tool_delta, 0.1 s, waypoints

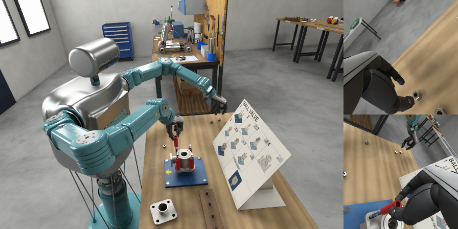R -13 547 743, 0 100 0, 66 0 75, 5, tips 15 33 124, 16 60 124, 7 45 62. L 271 680 1152, 0 100 0, -100 0 0, 16, tips 15 -25 124, 15 -69 125, 6 -43 74. Base. Camera 740, -3 51 86, 100 5 0

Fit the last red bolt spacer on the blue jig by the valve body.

R500500549500500500495t500507498i501493498m500500500 L500500500500500499501t500499500i501501500m501500500 B500501500
